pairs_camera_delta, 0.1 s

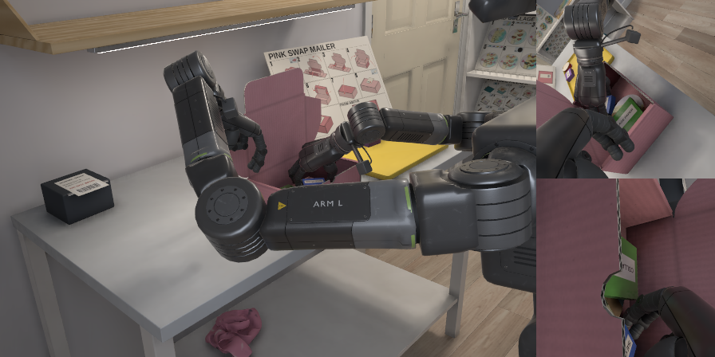R 111 9 1306, 0 57 82, -100 7 -4, 53, tips 15 11 124, 23 79 125, 6 79 126, -10 43 56, -22 42 51. L -55 -21 1052, -7 88 47, -81 22 -55, 50, tips 15 -14 124, 24 -80 125, 7 -79 125, -10 -40 67, -22 -39 60. Base. Camera 549, -5 -92 -39

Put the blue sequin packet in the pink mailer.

R: position x=+0 y=+2 z=+2 rotation rx=-0.1 ry=+0.3 rz=-0.4 grip=+4 thumb thumb_x=+0 thumb_y=-2 thumb_z=+0 index index_x=+0 index_y=+5 index_z=+0 middle middle_x=+0 middle_y=+4 middle_z=+0 ring ring_x=+0 ring_y=+0 ring_z=+0 little little_x=+1 little_y=-1 little_z=+0 | L: position x=+0 y=+0 z=+0 rotation rx=-0.1 ry=+0.0 rz=+0.0 grip=-1 thumb thumb_x=+0 thumb_y=+0 thumb_z=+0 index index_x=+0 index_y=+0 index_z=+0 ring ring_x=+0 ring_y=+0 ring_z=+0 little little_x=+0 little_y=+0 little_z=+0 | base forward=+0 left=+0 turn_left=+0.0
